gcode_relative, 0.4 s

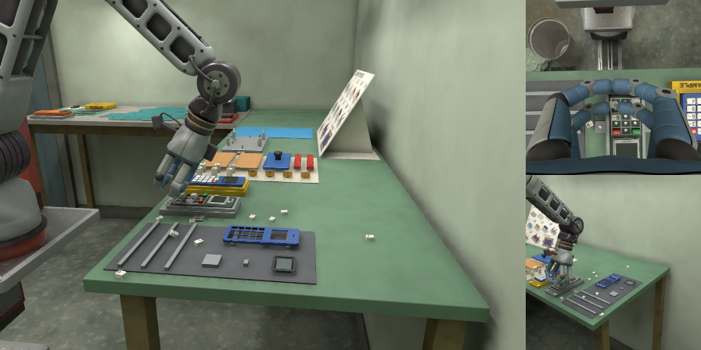R 684 44 870, -47 -1 -89, 0 100 -1, 0, tips 18 -8 130, 18 5 130, -18 12 131, -18 -12 131. Base. Camera 964 -663 1141, -11 95 -31, 99 12 0

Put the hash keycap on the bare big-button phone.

G91 G1 X-0.5 Y2.7 Z-10.1 A0.3 B0.4 C0.0 S0.0
